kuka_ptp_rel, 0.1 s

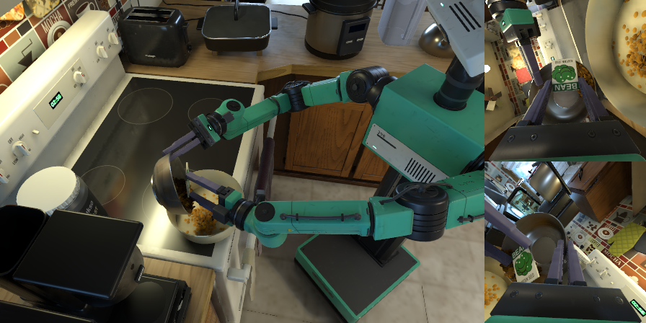R joints 16 53 -9 92 -46 9 -115, 633 -312 1138, 95 27 14, 13 -79 60, 7. L joints 99 -10 -118 36 -146 -28 -23, 618 -246 1067, 36 -93 -10, 18 17 -97, 54. Torso joints 735. Camera 740 196 1705, -33 -53 -78, -83 56 -4

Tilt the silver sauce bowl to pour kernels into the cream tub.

R: PTP_REL {A1 -1.11, A2 -2.82, A3 2.46, A4 0.26, A5 -0.89, A6 1.48, A7 -3.03}
R: GRIP(0.0)
L: GRIP(49.2)
